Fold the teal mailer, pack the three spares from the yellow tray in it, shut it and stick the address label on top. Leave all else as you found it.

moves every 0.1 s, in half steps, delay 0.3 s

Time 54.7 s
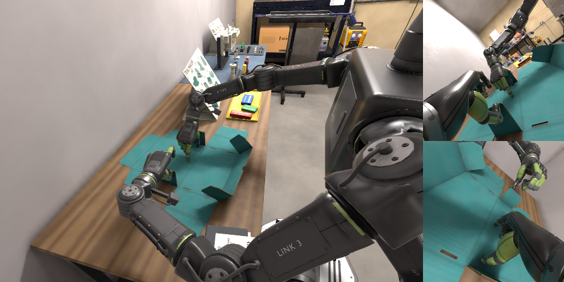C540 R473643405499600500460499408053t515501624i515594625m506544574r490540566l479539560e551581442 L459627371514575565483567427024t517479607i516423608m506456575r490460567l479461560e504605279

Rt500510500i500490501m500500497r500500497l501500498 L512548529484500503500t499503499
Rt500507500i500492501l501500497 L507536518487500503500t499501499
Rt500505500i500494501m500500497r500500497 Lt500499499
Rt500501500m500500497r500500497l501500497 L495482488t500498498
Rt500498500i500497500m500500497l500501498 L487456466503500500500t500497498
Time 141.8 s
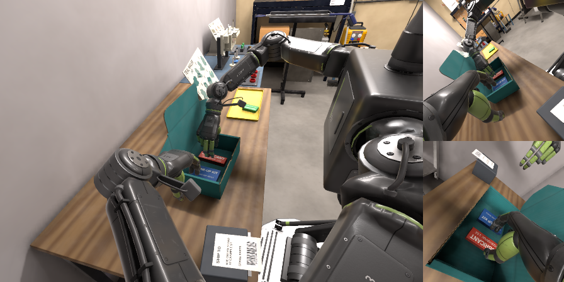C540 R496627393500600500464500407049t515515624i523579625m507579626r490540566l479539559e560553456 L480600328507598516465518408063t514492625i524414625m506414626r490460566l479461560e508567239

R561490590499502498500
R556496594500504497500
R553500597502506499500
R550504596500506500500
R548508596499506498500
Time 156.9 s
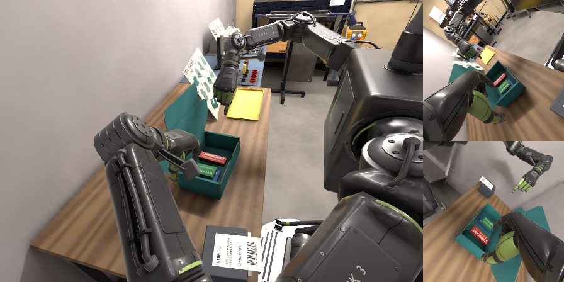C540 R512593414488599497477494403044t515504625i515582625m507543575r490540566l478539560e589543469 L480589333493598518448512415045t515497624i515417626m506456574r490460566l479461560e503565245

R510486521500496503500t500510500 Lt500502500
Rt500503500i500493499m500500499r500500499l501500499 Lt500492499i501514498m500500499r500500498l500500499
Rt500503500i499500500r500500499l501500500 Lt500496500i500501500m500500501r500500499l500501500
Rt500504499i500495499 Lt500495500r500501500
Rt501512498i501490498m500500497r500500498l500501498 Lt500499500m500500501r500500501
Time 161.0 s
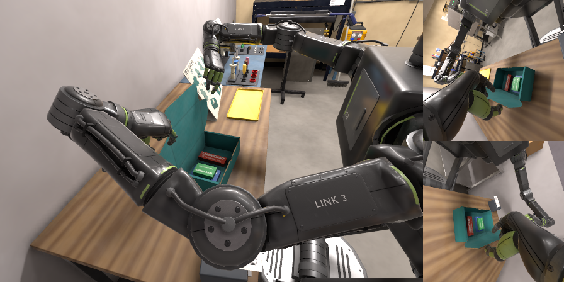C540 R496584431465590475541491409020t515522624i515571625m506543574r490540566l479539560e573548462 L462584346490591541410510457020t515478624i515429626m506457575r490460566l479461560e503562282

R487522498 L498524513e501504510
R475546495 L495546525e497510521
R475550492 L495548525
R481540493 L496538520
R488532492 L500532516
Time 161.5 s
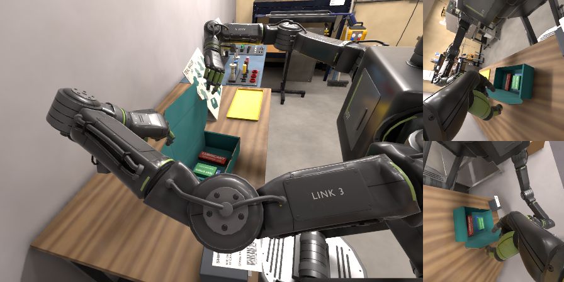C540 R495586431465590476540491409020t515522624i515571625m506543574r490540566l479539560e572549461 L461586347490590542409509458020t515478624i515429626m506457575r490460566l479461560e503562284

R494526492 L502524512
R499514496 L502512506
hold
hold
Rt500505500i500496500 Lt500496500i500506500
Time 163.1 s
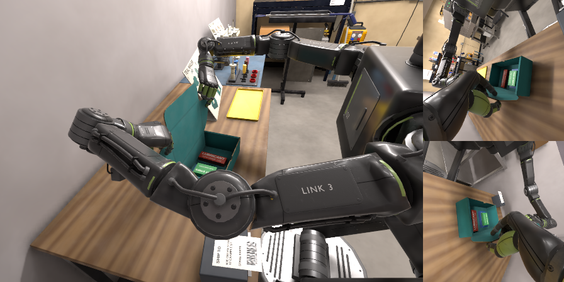C540 R489598429465590476540491409006t515532624i516563625m506543574r490540566l479539560e567555457 L459598353490590542410509458005t515470624i516442626m506457575r490460566l479461560e502566289

Rt500501500i501495500 Lt501493498i502511497m500500498r500500499l500499499
Rt501504498i501495498l500500499 Lt502486495i504520493m500500497r500500497l501500497
Rt502513495i502488495m500500497r500500497l500500498 Lt502483494i504520492m500500497
Rt503520492i503482491l501500497 Lt502486495i500512495m500500497r500500497l501500497
Rt502520492i503482492m500500497r500500497 L504498499t503493498i496504499m500500497r500500497l501500497
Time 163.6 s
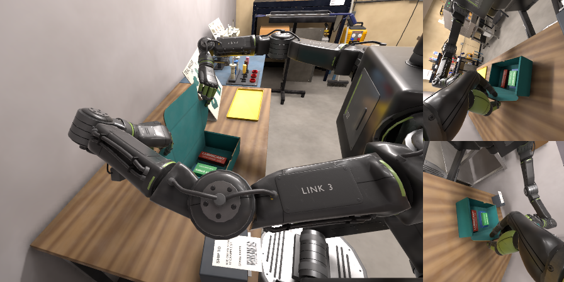C540 R489598429465590476540491409000t515535625i516557626m506543574r490540566l479539560e567555457 L459598353490590542410509458001t515467624i516445626m506457574r490460566l479461560e502566289

R509496495500504500500t503519493m500500497r500500497l501501497 L509498498500494500500t506492498i500503499m500500497r500500497
R516496491500510500500m500500497r500500497 L517496496501488502500m500500497r500500497l500500498
R519496489501514502500m500500497r500500497l500500498 L523496496501486502500t506490497i500505498m500500497r500500497l500500498
R522496486500518503500m500500497r500500497l500500498 L526498496500484500500t507488496i501507497m500500497l500500498
R521498482498522501500 L530498501500480500500t507486495i501508496m500500497r500499498l500499498
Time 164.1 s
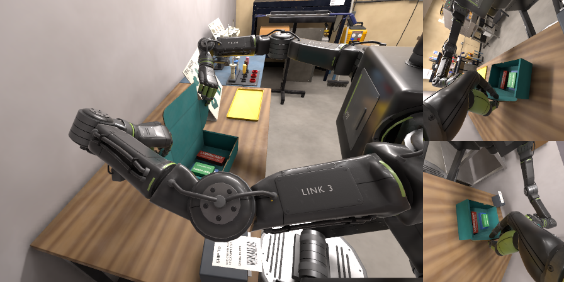C540 R489598429465591476539491409000t514539623i517553624m506543571r490540563l479539557e567555458 L459598353489590541410509457000t512465623i518451625m506457569r490460561l480461555e503567288

R520498478500524500500t505519492m500500497r500501497l500501498 L532498504502476499500t508483494i502510496m500500497
R519496473500524500500 L533498508503474500500t508480493i502510496m500499498r499499498l500499499
R515496469498526501500t506521492i502488495m500500497l500501498e530486517 L533498514503476500500t508477491i502511495m500499498r499499499l500499499
R513498466498526501500 L532498520503476500500e511502470
R510496465500526500500i502489495m500501498r499501499 L531498521502474499500t506479492i500513493m500499499r500498499l500499499
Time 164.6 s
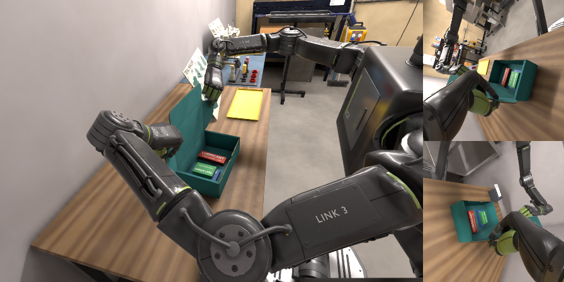C540 R495598426461590483522492403000t513538623i517551623m506544567r490540559l479540553e578554466 L466598352482591538419508441000t513466624i518453623m506456565r491460558l479460552e506571275

R504496465500526500500t504519492i502487494l500501499 L528498524502474499500t506480492l500499499
R500498466498526501500 L524498525501474502500
R497498469498524501500t502518493i501485493r500501499 L519498526501476502500
R495498470500524500500 L515498527502476499500
R491496471501524502500 L512498527502478499500
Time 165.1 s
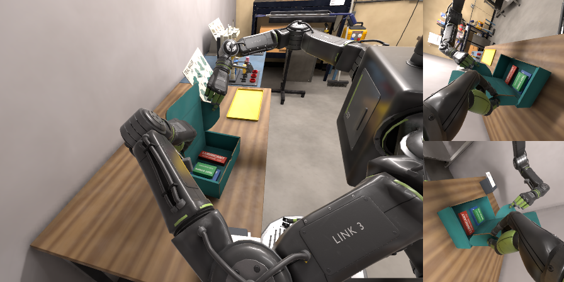C540 R497598418458591494497492400000t517540623i518552624m506544563r490541557l478541551e585550470 L473598357473590533436509423000t516464623i519451624m506455563r490458556l478459551e509572266

R488496473501522502500 L508498525501478502500
R486498478500520500500 L505498525501478502500t502482493i501516492
R487498482498518501500 L504498523500482500500
R492498488500512503500 L502498514500490500500
R499498496501502502500t499517493r500501500 Li503515493
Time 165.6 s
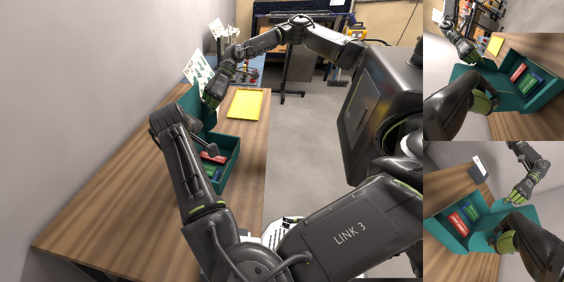C540 R495598411457590503475492404000t518540624i517552624m506545563r490542556l478542551e584544468 L476597363466590526455509411000t519463623i519450625m506455563r490457556l478458551e509572265

R508498506500490500500 L501498489501510502500
R517498517500480500500 L501498476500522500500
R519498526500472500500 L497498469500528500500
R517498530500472500500t499513495i502488495 L493498467498528501500t501487495i502512495
R512498521500482500500t500504499i501496499 L495498478500518500500t501496499i501504499
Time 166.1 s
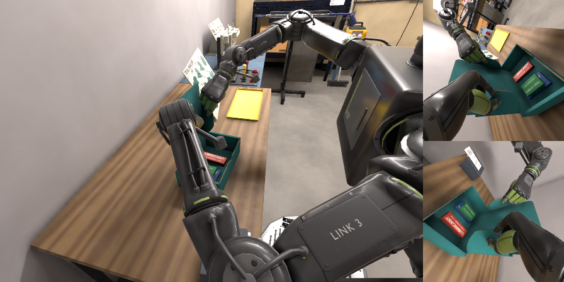C540 R494598409457590506469491405000t519540623i517553624m506545563r490543556l478542551e583541467 L476598366464590524461509408000t518463623i517450625m506455563r490457556l478458551e509572266

Rt501499500i500501500 Lt501501500i500499500
Rt501497500i499503500 Lt501504500i499497500
Rt501495500i499505500 Lt501505500i499495500
Rt499488500i498514500m500500502r500498503l501498502 Lt499513501i498483500m500502503r500501502l500501504
Rt498486500i499512500m500499507r500497504l500499503 Lt498514501i499485500m500501503r500502506l500501503
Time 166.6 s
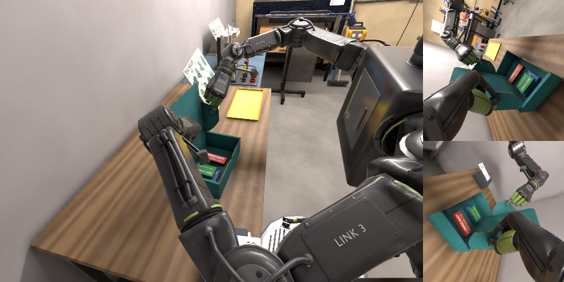C540 R497597414456590498486491401000t517539624i517554625m506545563r490543556l478542551e586548470 L475597360469590531445509417000t517464623i517449625m506455563r490457556l478458551e510573265

Rt497487500i499509501m500499505r500498506l501498506 Lt497513500i499489500m500501507r500500505l501502506
Rt497491500r500499503l500499503 Lt497509500m500500505r500501503l500500503
Rt498500500m500499504r500500502l501498503 Lm500500503r500500502l500500503
Rt499504501r500500502l500499503 Lt500497500m500501504r500500502l500500502
Lt501494500r500500502
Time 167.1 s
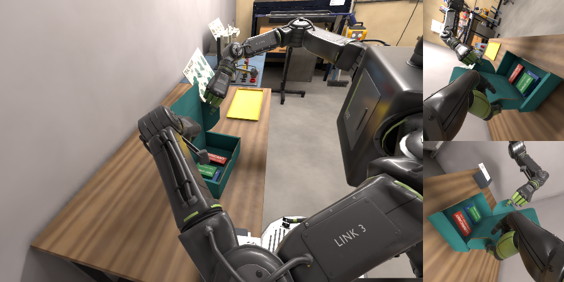C540 R497598414457590498486491401016t516524624i515567625m506544568r490540560l478540554e586548470 L475598360469590530445509417019t516479624i515433625m506456566r490459561l478460554e510573265

Rt500504500m500500502r500500502 Lr500500502
Rt500503500m500501502r500500502l500500501 Lt500495500m500500502r500500502l501500501
Rt500503499r500500502 Lt500496500m500499502r500500502
Rr500500502 Lt500496500
Lr500501501l500501501
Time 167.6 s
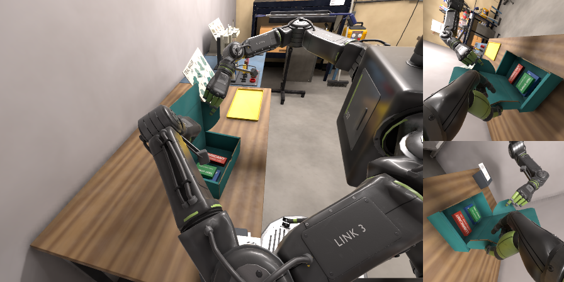C540 R497598414457590498486491401016t515524625i515568626m506542572r490540564l478539559e586548470 L475598360469590530445509417020t515480624i515432625m506458572r490459564l478460558e510573265

R502498499t500502500m500500501
Lt499498500
hold
R503494500 L503494497
R514474501500498500500 L509474489t499499500
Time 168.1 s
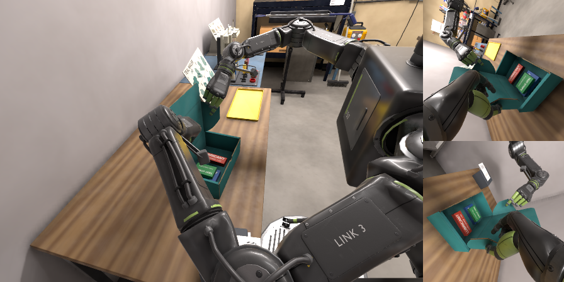C540 R497598414457590498486491401015t515526624i515568626m507543574r490540566l478539559e586548470 L475598360469590530445509417017t516477624i515433625m506457574r490460566l479461559e510573265

R524452503 L517452480498502501500e501474486
R529442504500498500500 L520442478498504501500e501470486
R529444504t500499500 L519446479
R518466503499498498500 L512468487t501498500
L503488495
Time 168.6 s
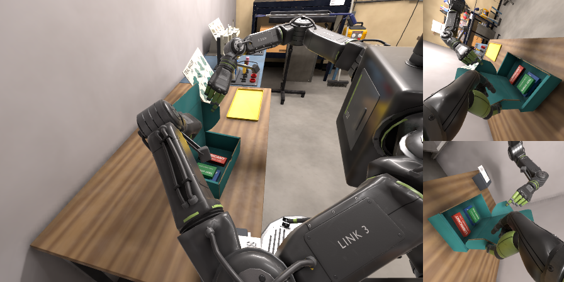C540 R499593414457590498487491401014t515527625i515568626m507543574r490540566l478539559e589546470 L476592358469590530444509417016t514476624i515433625m506457574r490460566l479461560e510570263

hold
hold
R503482497493512495500t500496500i500503500 L499494490512502492500t500507500i500493500
R505466496485524489500 L496488477525502484500t500515500i500485500
R505460496481528487500 L491486471528500481500
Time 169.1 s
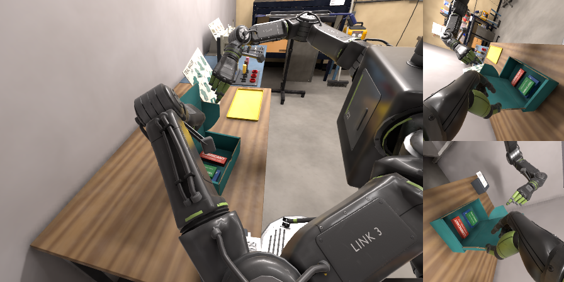C540 R503585415457590497488491401015t515526625i515568626m507543574r490540566l478539559e592543471 L479585355470590530444509418014t515474624i515433625m506457574r490460566l479461560e510567261

R505462496481528487500 L488486473528502481500t500510500
R503464497481528487500 L485488479528502481500
R502464499481528487500 L483492480528502481500
R502464499481528487500 L480494483528500481500
R500464497480528488500 L477496488528500481500
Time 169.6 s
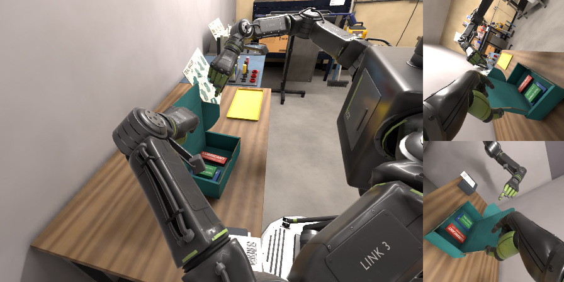C540 R504578414465593493468481407020t515522625i515571626m507543574r490540566l478539559e594540471 L477582350482585549445532423035t515488625i515418625m506457574r490460566l479461560e514572256

R496464495480528488500 L476500494527502482500e497522515
R493466495481528487500 L477504501527502482500e494526524
R488468495481528487500 L477506507528502481500e496540535
R482472494481528487500 L478508508527502482500e495542541
R478476493481528487500 L488506505515500490500e498528528
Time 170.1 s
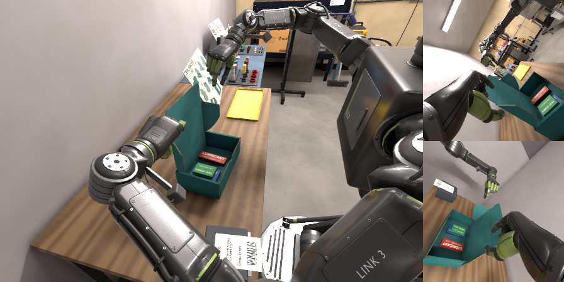C540 R503569413473595483442470424020t515522625i515571626m507543574r490540566l478539559e597536471 L471581347496571571453561436037t515490625i515418625m506457574r490460566l479461560e516579257

R474480491482528489500 Le499512511
R474486491482528489500e483470480 L503496500500500500500
R471492491481528487500e482462476
R470494489481528487500e483444465
R469496492481528487500e482434455
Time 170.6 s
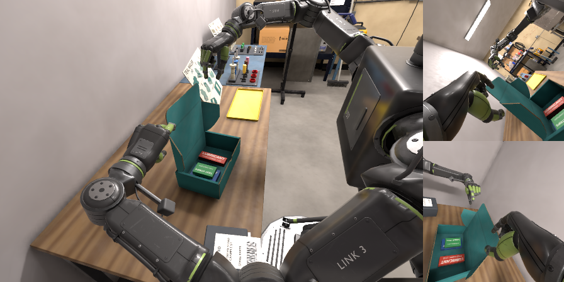C540 R498562411480594472421467449020t515522625i515571626m507543574r490540566l478539559e595529468 L467582349505557582460577449037t515490625i515418625m506457574r490460566l479461560e515587264

R469498495482528489500e481438450
R469498495482528489500e477446448
R469500495482528489500e474454448
R471502493481528487500e473462450
R472506492481528487500e471470451
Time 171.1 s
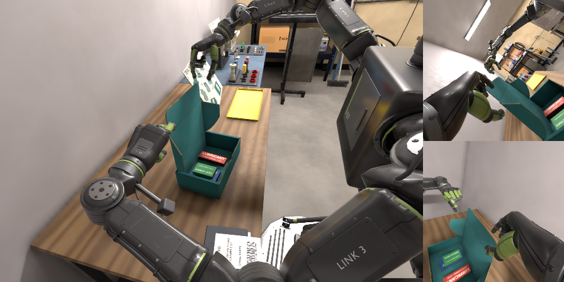C540 R489561408483590460407472477020t515522625i515571626m507543574r490540566l478539559e590514458 L467582348505557582460577449037t515490625i515418625m506457574r490460566l479461560e515587264

R476510494482526489500e475480458
R487506498489516493500e484490475
R498500501497506500500e494496492
hold
hold
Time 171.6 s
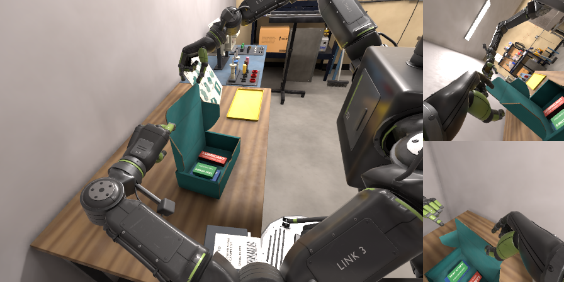C540 R480563405482584449402483507020t515522625i515571626m507543574r490540566l478539559e583505445 L467582348505557582460577449037t515490625i515418625m506457574r490460566l479461560e515587264

R503498500
hold
R502506490
R499520474
R498528467500502500500
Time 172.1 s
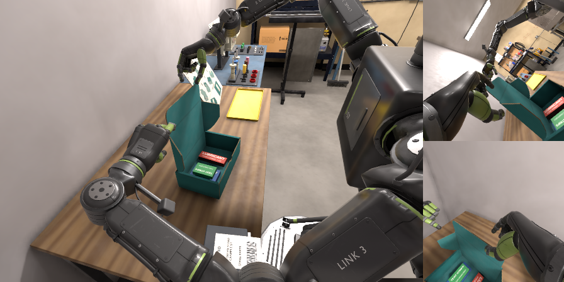C540 R479563405480583448402483510020t515522625i515571626m507543574r490540566l478539559e583504444 L467582348505557582460577449037t515490625i515418625m506457574r490460566l479461560e515587264

R497528471
R496526480
R499522483
R501514492
R503506497
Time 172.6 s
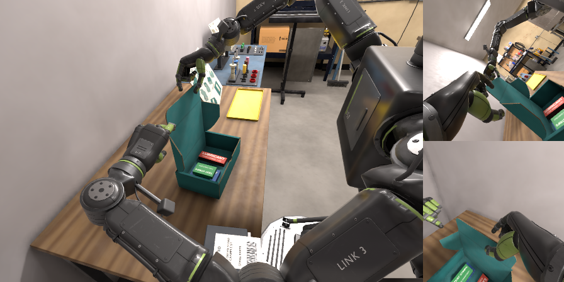C540 R478569399480583448402483511020t515522625i515571626m507543574r490540566l478539559e579504441 L467582348505557582460577449037t515490625i515418625m506457574r490460566l479461560e515587264

R503500500
hold
Rt500507500i500493500
hold
Ri500493500
Rt500505500i500493500
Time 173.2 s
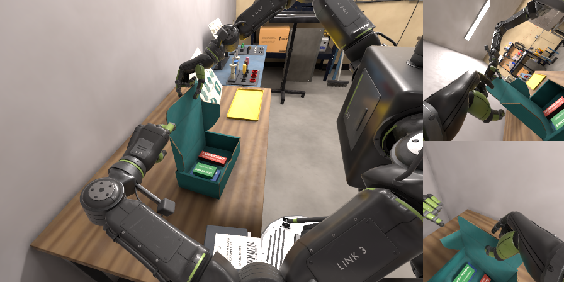C540 R478572397480583448402483511020t515522625i515571626m507543574r490540566l478539559e577506441 L467582348505557582460577449037t515490625i515418625m506457574r490460566l479461560e515587264

Rt500504500i501493500
Rt500504500i501493500
Rt500505500i501492500
Rt500505500i501493500
Rt500505500i501494499
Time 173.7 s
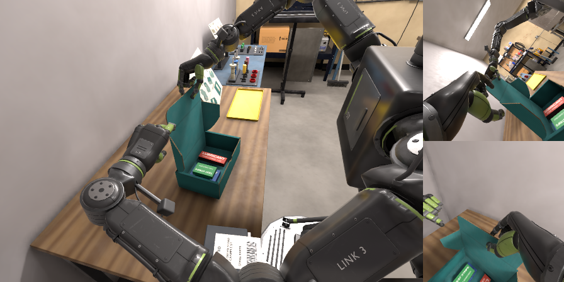C540 R478572397480583448402483511005t515531625i516559626m507543574r490540566l478539559e577506441 L467582348505557582460577449037t515490625i515418625m506457574r490460566l479461560e515587264

Rt500505500
R512498498502500506500t500502499i500497499
R526500491508500522500t501509496i502489496m500500498r500500499l501501499
R536506487512500532500t501516493i503481492m500500497r500500497l501501498e524518540
R538510486513500534500t502521492i504477490m500500497l501501497e520540557
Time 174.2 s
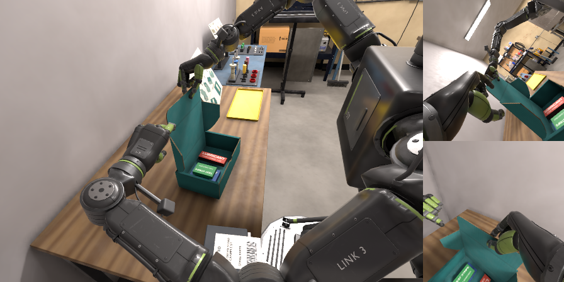C540 R478572397480583449402483511000t515536625i517553626m507543574r490540566l478539559e577506441 L467582348505557582460577449037t515490625i515418625m506457574r490460566l479461560e515587264

R536516487513500534500m500500497r500500497e512562566
R535524489514500535500i502479490m500500497r500500497l500500498e504578567
R531534490513500534500m500500497l500500498e496596564
R526542491513500534500m500500497r500500497l500500498e492612559
R520550493513500531500e488612544 L500500503
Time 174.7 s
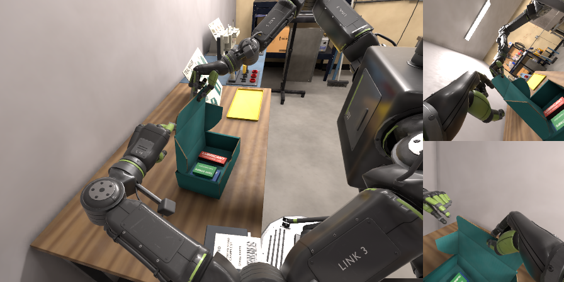C540 R486574394455579458412453507000t517537624i517550625m507543571r490541563l479540556e582512452 L467582348505557582460577449037t515490625i515418625m506457574r490460566l479461560e515587264

R516556494512500532500t500519492i503478490m500500497r500500497l500501498e483602530
R512554495513498534500
R509550495513498534500m500500497r500501497l500501498
R507550496514498532500
R506552498513498531500
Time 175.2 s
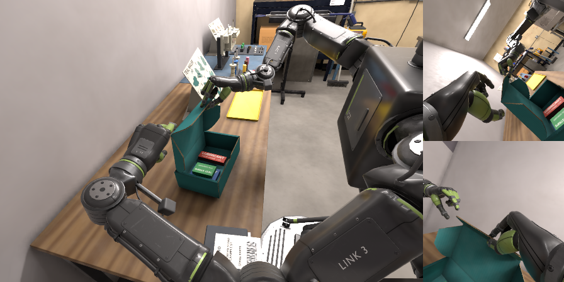C540 R491581392430564468432426499000t516539624i517553626m507543566r490541559l479540553e582537465 L467582349505557582460577449037t515490625i515418625m506457574r490460566l479461560e515587264

R500554500513498531500m500501499r499501498l500501499
R494554502515500530500e487576490
R490552503516500528500e486568486
R488548505516498528500e483552483
R485546504516498528500e480544480
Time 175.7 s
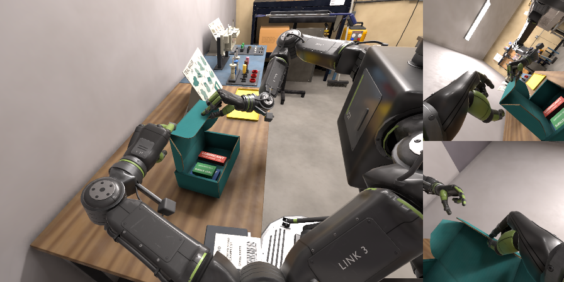C540 R491589392412540475462408489000t515538624i516554626m507544564r490542556l478542551e578557466 L467582348505557582460577449037t515490625i515418625m506457574r490460566l479461560e515587264

R484544506515500527500e476540475
R488538505513500518500t505519493m500501499r500501500e480526480
hold
R503516497501500489500
R509504495495500475500
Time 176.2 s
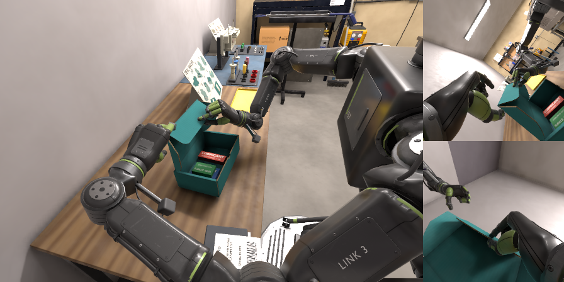C540 R487596394403512479493403477000t514538624i516555627m507544563r490543556l478542551e573571461 L467582349505557582460576449037t515490625i515418625m506457574r490460566l479461560e515587264

R513496494491500465500
R513492494489500462500
R513492494489500462500
R510490494490500464500e516462515
R507486496490500464500e510452512
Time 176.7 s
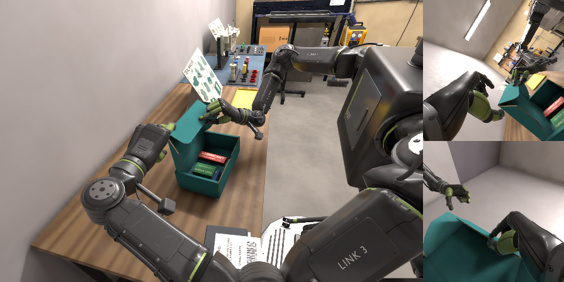C540 R489594393405522478482404481000t515537624i516555627m507545562r490543556l478542551e574570462 L467582349505557582460577449037t515490625i515418625m506457574r490460566l479461560e515587264

R506482498490500464500 Le499500498
R506480498489500462500
R503474497489500465500
R503486497491500471500t501510497i502488496
R502496499t500499500i500501500
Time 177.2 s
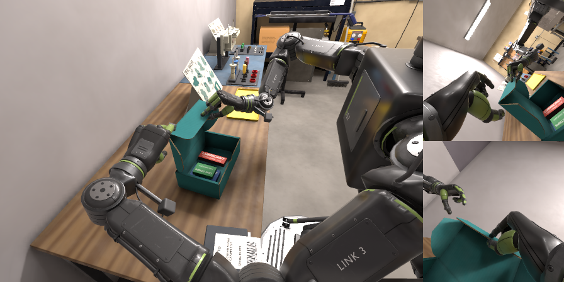C540 R491588392415545474455411491000t516537624i516554626m507545562r490543556l478542551e579559466 L467582348505557582460577449037t515490625i515418625m506457574r490460566l479461560e515588264

Rt500497500i500503500
R502504499t500495500i500504500
Rt500489500i498513499m500500502r500499502l500499501
Rt499486500i498516498m500497504r500498505l501498505
Rt499493500i498515497m500499505r500499504l500499503
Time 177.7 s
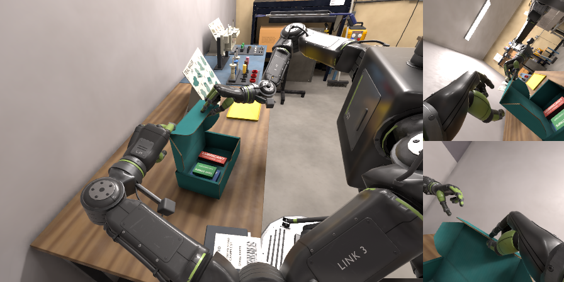C540 R492586392422556471442418496001t516535624i516556627m507545562r490543556l478542551e581551467 L467582349505557582460577449037t515490625i515418625m506457574r490460566l479461560e515587264

Rm500499508r500497504l501499506
Rt500502500i500499500r500497505l501499504
Ri501495501m500500506r500498506l501499504
hold
Ri500497501r500501505l500500501
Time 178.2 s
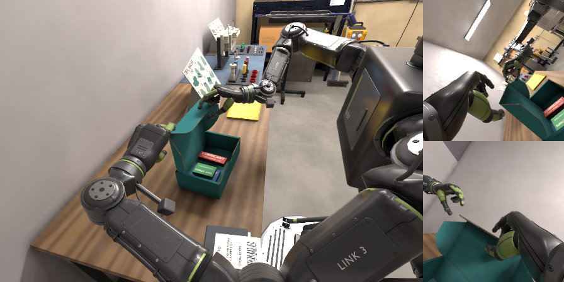C540 R492586392423557471442419495019t515525624i514574624m507543570r490541561l478540556e581551467 L467582348505557582460577449037t515490625i515418625m506457574r490460566l479461560e515587263

Rr500501504
hold
R511490504i500499500r500501502
R528476511499500498500
R541466518
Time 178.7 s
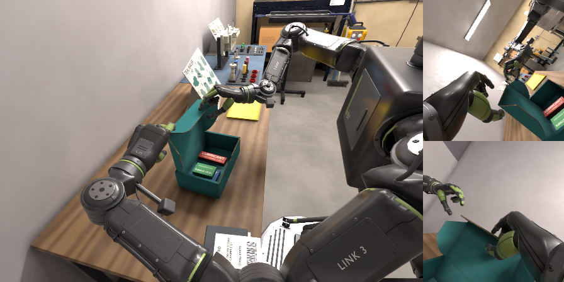C540 R492586392423557471442419495016t515526624i515569625m507543574r490540568l479539559e581551467 L467582348505557582460577449037t515490625i515418625m506457574r490460566l479461560e515587263

R547462518499500498500r500500499
R536470514r500500498
R518484506
Rr500500498
hold
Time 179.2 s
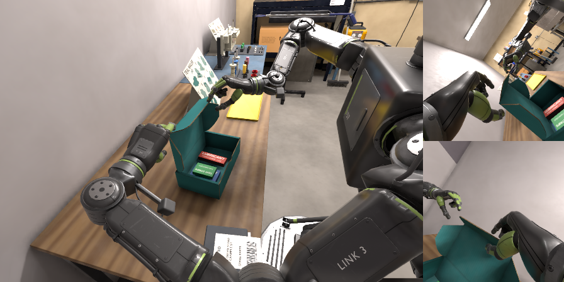C540 R500579395424558471441420496015t515526624i515568625m507543574r490541569l479539559e589548471 L467582349505557582460577449037t515490625i515418625m506457574r490460566l479461560e515587263

hold
hold
R503498500e505522506
Re512544511
R501500502e513554510
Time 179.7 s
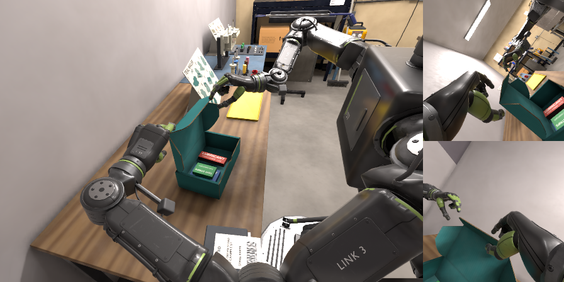C540 R501578395424558471440420496015t515526624i515568625m507543574r490540567l479539559e591547472 L467582349505557582460577449037t515490625i515418625m506457574r490460566l479461560e515587264

R501500502500500500500e511552507
R503498500e511546504
Re513550502
Re510550499
R503498503500498500500t500495500i500505500e512542498 L503498503
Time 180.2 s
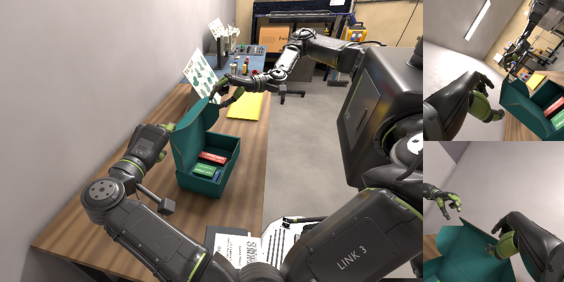C540 R501579396424558471440420496015t515526624i515568625m507543574r490540567l479539559e594557473 L467582349505557582460577449037t515490625i515418625m506457574r490460566l479461560e515587264

R507498515505486503500t500485500i500514500e535526507 L505498525500502500500e495514522
R512492529511474509500i500514500e557508515 L510492546e490516537
R515494540513468512500e564506514 L510496539500502500500
R517494538513468512500
R514494535513468510500
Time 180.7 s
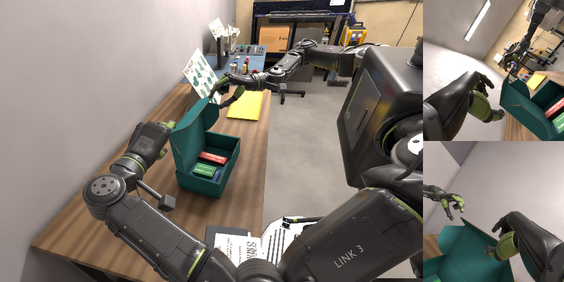C540 R502578397425558467442419489027t515518624i515577626m507544574r490540567l479539559e599568474 L467582352506557582460577450037t515490625i515418625m506457574r490460566l479461560e514588265

R510496533513468510500
R507500536513468510500
R501500538513468510500e497554484
R496498538512466511500
R490500535513466512500
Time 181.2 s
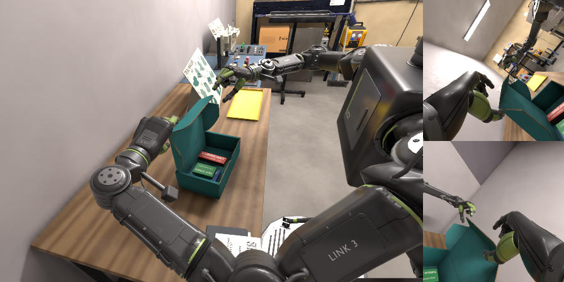C540 R505577407431556453458417463037t515511624i515583625m507544574r490540567l479539559e613576475 L468582355506557582460577450037t515490625i515418625m506457574r490460566l479461560e514589269

R481506527515466511500
R474508522515468511500
R464512520513470510500
R457514518512474508500
R470510507507484505500
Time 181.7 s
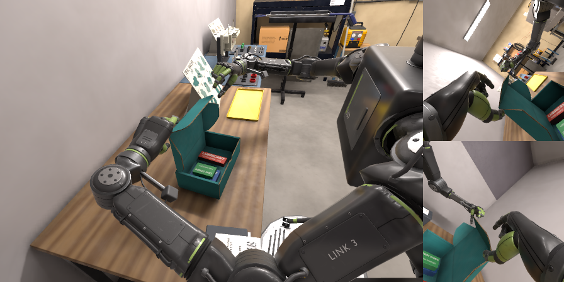C540 R502578417442556441482420443037t515511624i515583625m507544574r490540567l479539559e606586471 L468582356506557582460577450037t515490625i515418625m506457574r490460566l479461560e514589269

hold
R503498500
hold
L503498500
R497508500491502502500 L497508503509498495500
